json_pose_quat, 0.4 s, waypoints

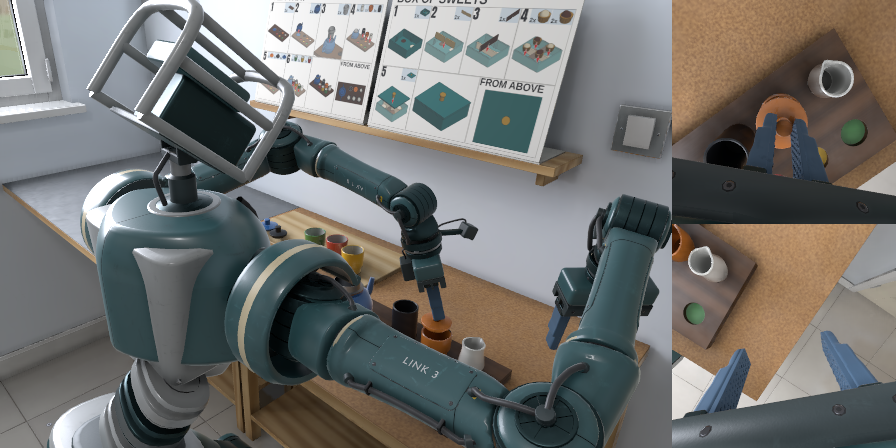R 363 -469 187, 19 18 -97, 70 -71 1, 72. L 387 -216 112, 17 -21 -96, -76 -65 1, 16. Base. Camera -332 -639 631, 67 63 -40, 69 -72 1
{"right": {"position": [0.363, -0.469, 0.187], "rotation": [0.047, -0.917, -0.376, -0.123], "gripper": 0.072}, "left": {"position": [0.387, -0.216, 0.112], "rotation": [0.062, 0.900, -0.414, 0.123], "gripper": 0.016}, "base": [0.000, 0.000, 0.000]}

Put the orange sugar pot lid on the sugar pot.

{"left": {"position": [0.385, -0.217, 0.102], "rotation": [0.062, 0.900, -0.414, 0.122], "gripper": 0.008}}
